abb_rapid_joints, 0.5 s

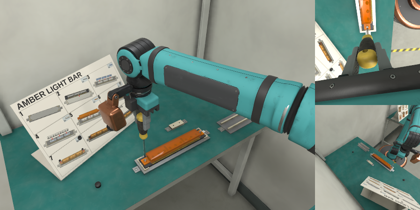R joints -13 -14 108 0 86 -80, 497 100 215, 0 -1 -100, -100 -6 0, 31. Camera 26 399 732, 62 -47 -63, -61 -79 -1
MoveAbsJ [-13.1,-14.4,107.8,-0.4,86.4,-80.3], vmax, fine, tool0;
g_MoveTo 31.2;

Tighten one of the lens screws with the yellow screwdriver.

MoveAbsJ [-12.8,-14.4,108.0,0.1,86.3,-80.6], vmax, fine, tool0;
g_MoveTo 21.6;
